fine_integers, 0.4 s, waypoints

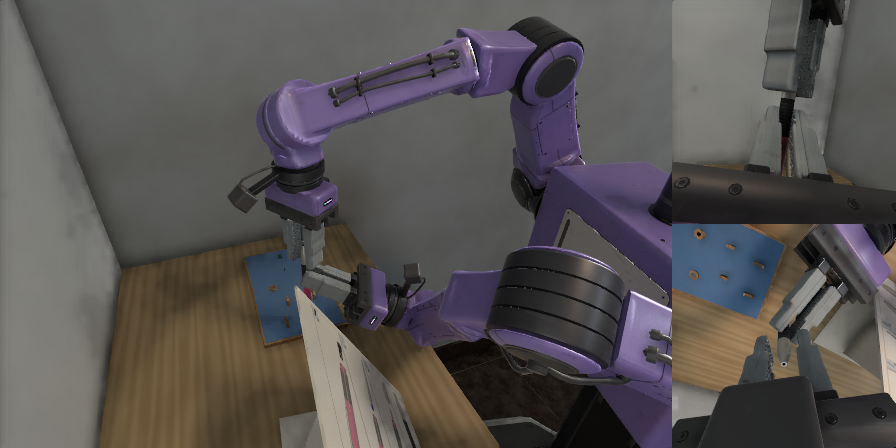R 534 -97 214, -1 0 -100, -72 69 1, 26. L 527 -95 172, 90 -14 42, -15 -99 0, 12. Base. Camera 536 384 585, -9 -83 -55, -99 11 -1
53373,-9667,21353,12348,-28817,-87,2640,52651,-9532,17159,16185,-1285,25386,1201,0,0,0

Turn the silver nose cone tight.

53342,-11477,25302,16070,-26909,-74,6040,52632,-9520,17126,16208,-1258,25378,46,62,3,1
